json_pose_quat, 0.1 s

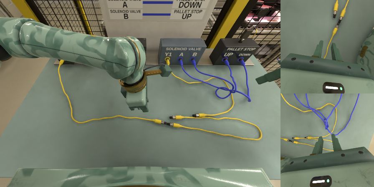R 386 -385 184, 25 8 -96, 26 -97 -1, 28. L 347 -18 92, -2 -25 -97, -100 4 1, 28. Base. Head 0 57. Camera 159 0 454, 54 0 -84, 0 -100 0
{"right": {"position": [0.386, -0.385, 0.184], "rotation": [0.021, -0.983, -0.128, -0.132], "gripper": 0.028}, "left": {"position": [0.347, -0.018, 0.092], "rotation": [0.096, 0.689, -0.714, 0.085], "gripper": 0.028}, "base": [0.000, 0.000, 0.000], "head": [-0.001, 0.996]}

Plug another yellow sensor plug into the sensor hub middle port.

{"right": {"rotation": [0.022, -0.983, -0.128, -0.133]}, "left": {"position": [0.323, -0.056, 0.087], "rotation": [0.105, 0.633, -0.762, 0.081]}, "head": [-0.002, 0.995]}
